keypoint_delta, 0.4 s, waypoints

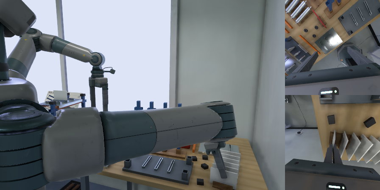R 349 479 764, 30 94 -17, 50 0 87, 4. L -235 240 1009, 0 100 0, 64 0 -77, 128. Base. Camera 1342, 0 17 99, 100 0 0

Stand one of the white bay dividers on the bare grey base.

R474418507511500516500500511 L500500500500500500500500500
